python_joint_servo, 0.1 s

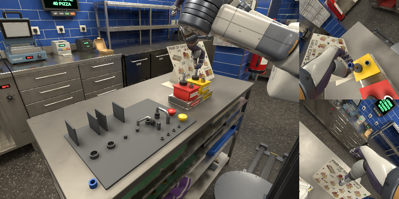R joints 114 24 -69 72 -107 101 -136, 623 -125 445, 0 0 -100, 100 0 0, 96, tips 15 -12 123, 21 106 124, 4 106 125, -13 107 122, -28 104 102. L joints 113 25 -109 97 136 -49 -46, 470 -36 186, 1 -1 -100, 19 98 -1, 14, tips 15 -31 124, 24 -60 125, 7 -61 126, -10 -43 57, -21 -41 52. Torso joints 657. Base. Camera 199 843 421, 50 -74 -45, -83 -56 0
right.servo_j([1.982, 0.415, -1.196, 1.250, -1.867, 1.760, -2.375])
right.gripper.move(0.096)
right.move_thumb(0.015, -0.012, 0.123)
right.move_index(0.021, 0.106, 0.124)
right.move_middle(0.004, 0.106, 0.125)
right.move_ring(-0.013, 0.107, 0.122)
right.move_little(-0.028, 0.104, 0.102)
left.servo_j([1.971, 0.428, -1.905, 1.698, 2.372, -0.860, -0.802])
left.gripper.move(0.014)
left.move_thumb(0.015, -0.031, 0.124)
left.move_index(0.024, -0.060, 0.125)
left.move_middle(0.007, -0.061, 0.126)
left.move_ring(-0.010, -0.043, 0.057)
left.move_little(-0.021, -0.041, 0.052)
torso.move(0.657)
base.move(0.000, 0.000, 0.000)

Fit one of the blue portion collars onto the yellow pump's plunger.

left.servo_j([1.963, 0.428, -1.909, 1.701, 2.365, -0.852, -0.803])
left.gripper.move(0.000)
left.move_thumb(0.016, -0.040, 0.122)
left.move_index(0.023, -0.057, 0.124)
left.move_middle(0.007, -0.055, 0.123)
left.move_ring(-0.010, -0.043, 0.056)
left.move_little(-0.022, -0.041, 0.052)
